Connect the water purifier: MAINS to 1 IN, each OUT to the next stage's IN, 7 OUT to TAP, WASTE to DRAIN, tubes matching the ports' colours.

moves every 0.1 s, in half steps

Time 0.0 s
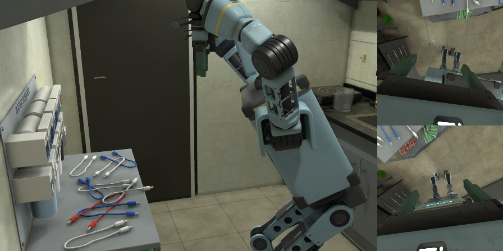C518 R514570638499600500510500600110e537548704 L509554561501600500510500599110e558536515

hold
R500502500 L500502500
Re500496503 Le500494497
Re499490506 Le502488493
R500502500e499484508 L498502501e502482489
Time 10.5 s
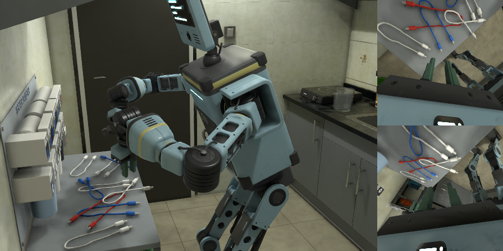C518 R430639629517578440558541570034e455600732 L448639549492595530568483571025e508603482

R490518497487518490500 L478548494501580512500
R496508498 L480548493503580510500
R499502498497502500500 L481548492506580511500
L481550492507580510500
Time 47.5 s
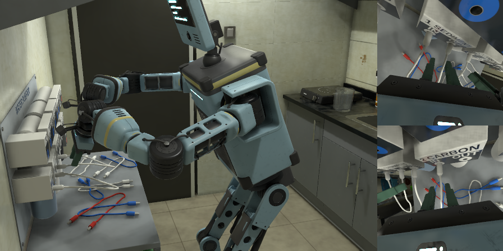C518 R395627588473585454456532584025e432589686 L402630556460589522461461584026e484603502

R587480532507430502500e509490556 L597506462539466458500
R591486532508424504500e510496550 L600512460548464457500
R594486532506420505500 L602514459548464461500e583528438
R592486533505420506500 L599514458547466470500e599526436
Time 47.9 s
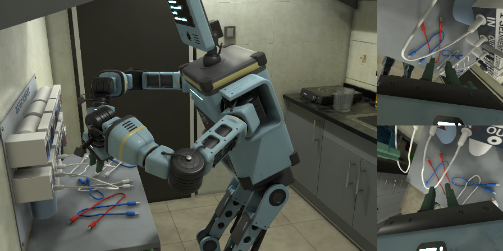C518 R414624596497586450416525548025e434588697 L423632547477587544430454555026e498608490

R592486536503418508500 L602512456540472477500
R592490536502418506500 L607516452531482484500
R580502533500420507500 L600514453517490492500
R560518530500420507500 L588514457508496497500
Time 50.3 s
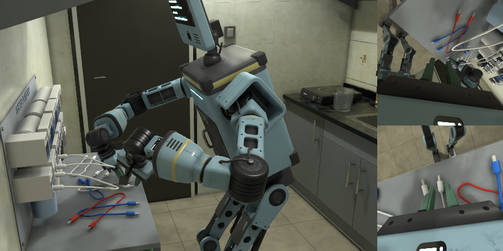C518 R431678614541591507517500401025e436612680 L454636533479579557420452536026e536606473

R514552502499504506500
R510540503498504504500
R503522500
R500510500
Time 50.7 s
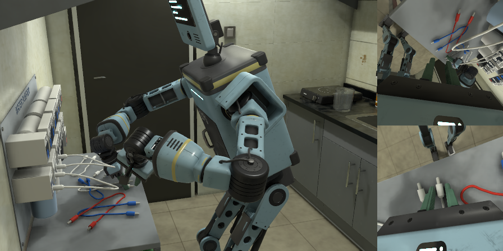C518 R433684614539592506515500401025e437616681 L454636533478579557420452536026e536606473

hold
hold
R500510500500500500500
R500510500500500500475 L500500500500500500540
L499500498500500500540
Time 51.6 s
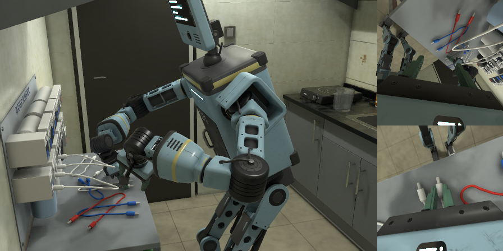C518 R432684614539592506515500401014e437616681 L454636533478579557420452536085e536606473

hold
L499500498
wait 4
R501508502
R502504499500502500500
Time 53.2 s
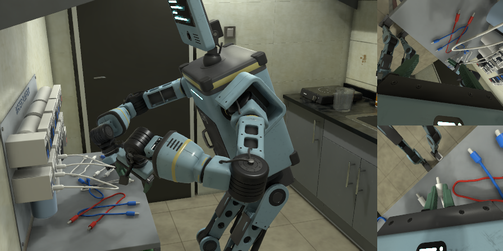C518 R435673607542590488469501405014e437614686 L454636532478579557420452536100e537606473

R500452467497566490500e500494527
R494444462496572488500
R488440461496574488500
R482436463494574489500
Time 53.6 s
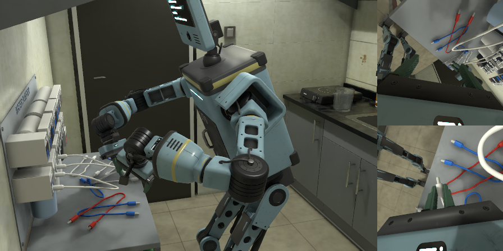C518 R433660599536586463425503434014e437612692 L454636532478579557420452536100e537606473

R475432464490574490500
R469426466490574490500e500476527
R463422468491572492500e496468521
R457416472492574493500
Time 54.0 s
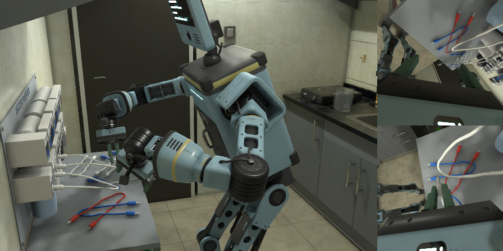C518 R426644592515581443402505482014e437607698 L454637532478579557420452536100e537606473

R453416478494574492500
R451412484497574492500
R453412490500576493500
R454412499504576492500 L500500503
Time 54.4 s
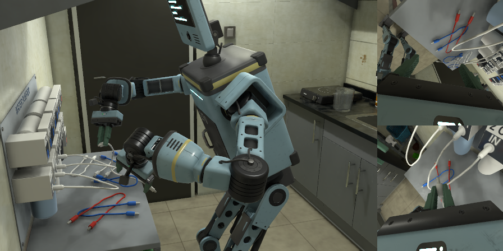C518 R416625589485579441408511537014e435598697 L454636533478579557420452536100e536606473

R458416507506576491500 L500498507
R468418517507572490500e487434470 L498494521
R478420527509566488500e491430472 L496488538
R488432531509558488500 L494484559500498497500
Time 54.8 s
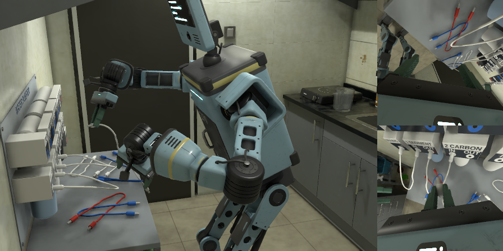C518 R409607594465584458439514578014e432585691 L453635539479579557420452536100e534607474

R495446534507552490500 L494484575504494495500
R502466533506544491500 L494494582510488490500
R507482530504536492500 L493508580515482484500
R510500527502526493500 L494528572524472475500
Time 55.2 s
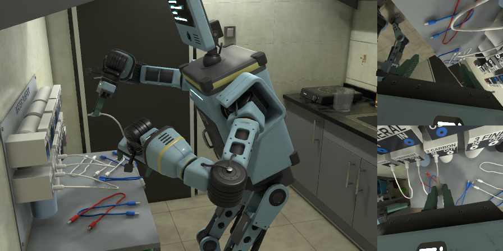C518 R410600601460588473467514593014e432577689 L452635556480576561412458523100e524612478

R514514525501518494500 L496544561533464468500
R516526521502512496500 L498558551542458466500e521540512
R515534516502506496500 L497566542546454468500
R510540510 L495570536547456472500
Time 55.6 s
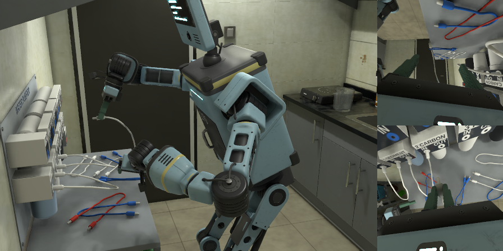C518 R413606605461589477475514596014e433579691 L451648567475560576403481483100e527621481

R504544505500502500500 L494566535543460478500
R501540502 L494556529535468484500
R500532500e501510504 L496546521527476490500
R500522500 L496534515516486495500
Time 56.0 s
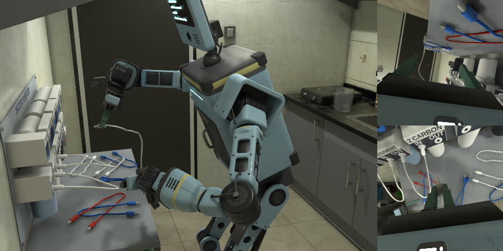C518 R413614605460589477475514596014e433584693 L450659572464544582408499460100e534631485

R500512500 L499522508509492498500
R500508500 L498510504
hold
hold
hold
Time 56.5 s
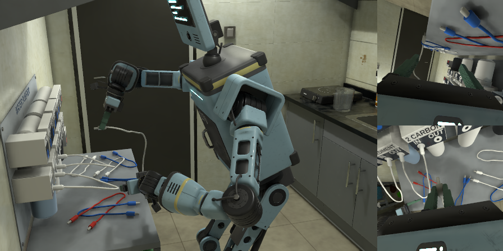C518 R413616605460589477475514596014e433584693 L450661573462542582409500458100e536634487

R500496503
R498492507
R496486511
R492482513
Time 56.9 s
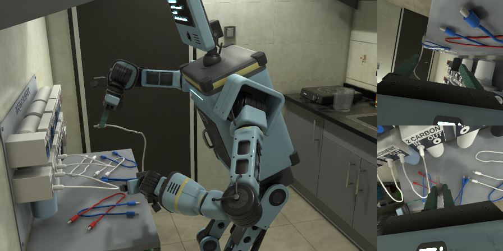C518 R413613607460589477475514596014e433584694 L450661573462542582409500458100e536634487

R489476516
R483470518
R480464517
R478458514
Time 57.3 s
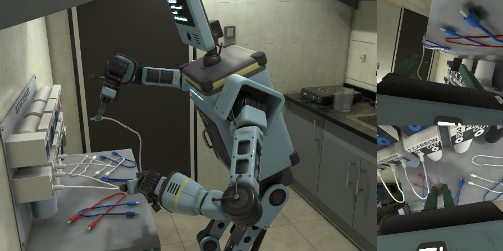C518 R409606610460589477475514596014e434581697 L450661573462542582409500458100e535634487

R477452510
R478448504
R482448496
R485450486
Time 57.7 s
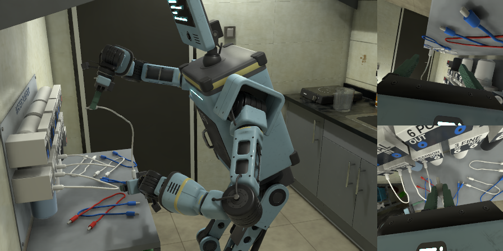C518 R405595611460589477475514596014e434576695 L450661573462542582409500458100e535634487

R488456481e498470474
R490462477e498470471
R495468476
R499472476
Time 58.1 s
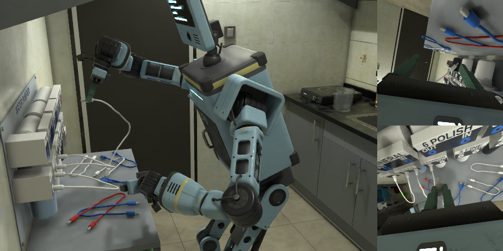C518 R403588606460589477475514596014e433570689 L450661573462542582409500458100e535634487

R502478476
R504484479
R505490484
R503494490
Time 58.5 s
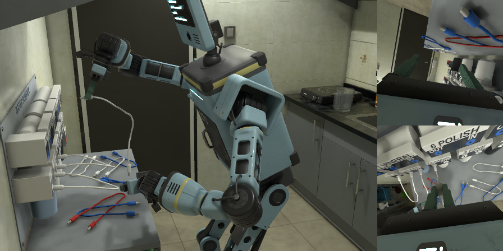C518 R404584602460589477475514596014e433568685 L450661573462542582409500458100e535634487

hold
hold
hold
hold
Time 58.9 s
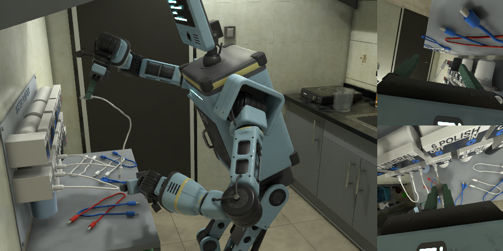C518 R404584601460589477475514596014e433567684 L450661573462542582409500458100e535634487

hold
hold
hold
hold
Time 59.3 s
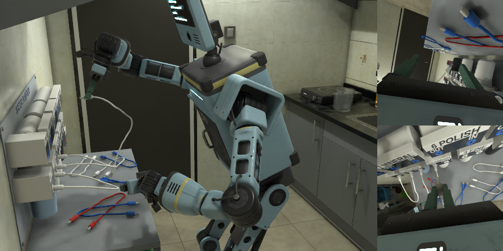C518 R404584601460589477475514596014e433567684 L450661573462542582409500458100e535634487

hold
hold
hold
hold
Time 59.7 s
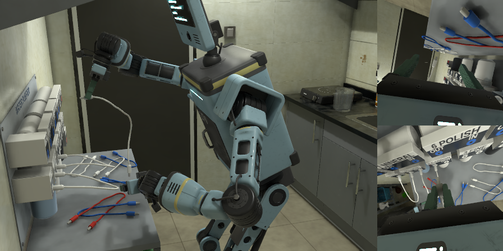C518 R404584601460589477475514596014e433567684 L450661573462542582409500458100e535634487

hold
hold
hold
hold
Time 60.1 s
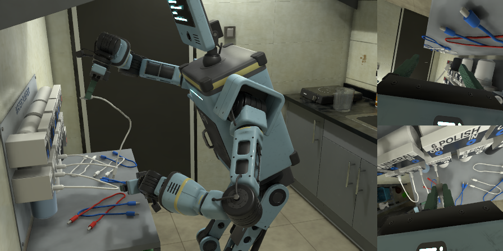C518 R404584601460589477475514596014e433567684 L450661573462542582409500458100e535634487

hold
hold
hold
hold
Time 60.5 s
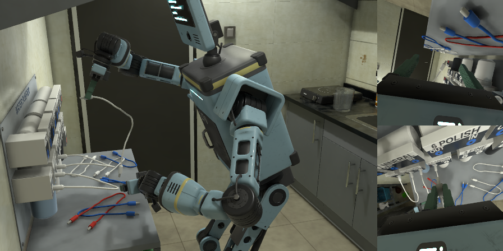C518 R404584601460589477475514596014e433567684 L450661573462542582409500458100e535634487

hold
hold
hold
hold
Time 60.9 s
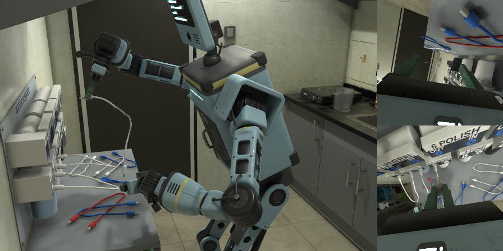C518 R404584601460589477475514596014e433567684 L450661573462542582409500458100e535634487

hold
hold
hold
hold
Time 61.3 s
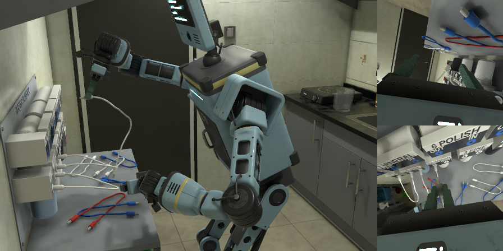C518 R404584601460589477475514596014e433567684 L450661573462542582409500458100e535634487

hold
hold
hold
hold
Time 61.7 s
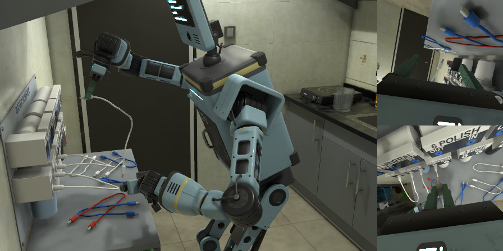C518 R404584601460589477475514596014e433567684 L450661573462542582409500458100e535634487

hold
hold
hold
hold
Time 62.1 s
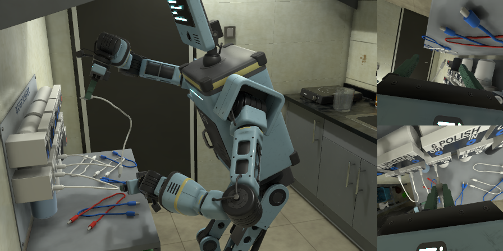C518 R404584601460589477475514596014e433567684 L450661573462542582409500458100e535634487

hold
hold
hold
hold
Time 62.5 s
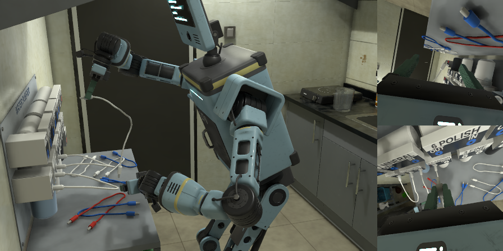C518 R404584601460589477475514596014e433567684 L450661573462542582409500458100e535634487

hold
hold
hold
hold
R506508501
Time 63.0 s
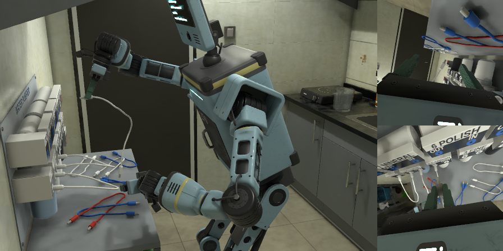C518 R404584601460589477475514596014e433567684 L450661573462542582409500458100e535634487

R512520503 L497500500
R518536507
R523550510 L494500499
R526566511
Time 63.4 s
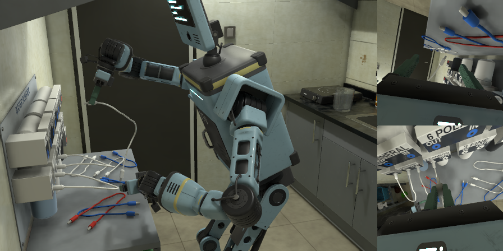C518 R407592603460589477475514596014e433572687 L449661573462542582409500458100e535634487

R526576511e499536526 L497500500
R522576509e501536524
R515572506e500536517
R508560504
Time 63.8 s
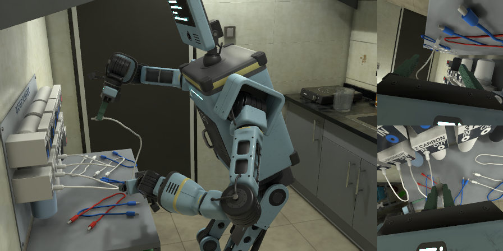C518 R412608604460589477475514596014e433580692 L449661573462542582409500458100e535634487

R504546502
R502528499
R500518500
R500510500
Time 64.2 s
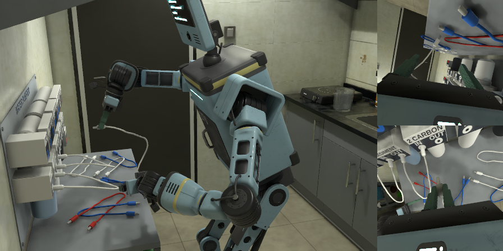C518 R412615605460589477475514596014e433584693 L449661573462542582409500458100e535634487

hold
hold
hold
hold
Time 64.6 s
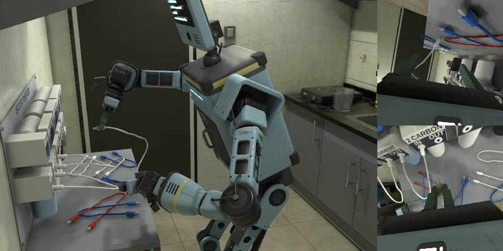C518 R412616605460589477475514596014e433584693 L449661573462542582409500458100e535634487

L496508515492504503460
L492518533483510510460
L487534560470518517460
L484546579460524523460
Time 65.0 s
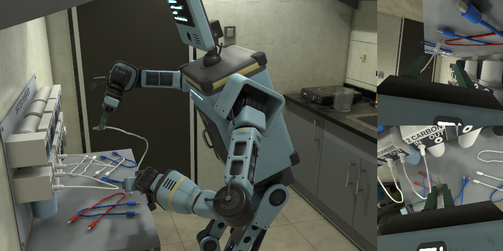C518 R412615604460589477475514596014e433584693 L447665580465550579407489466065e528636490

L480550587462522523473
L478550581470518520500
L481544562481510512500
L484532542491504504500
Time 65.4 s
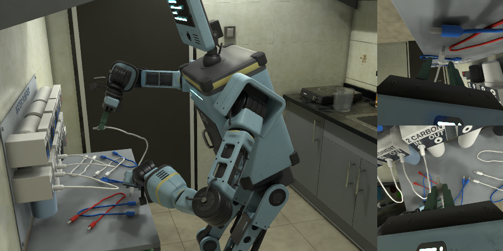C518 R412616605460589477475514596014e433584693 L443675597467562571406469484038e515644503

L489520526
L494512515e490502510
hold
hold
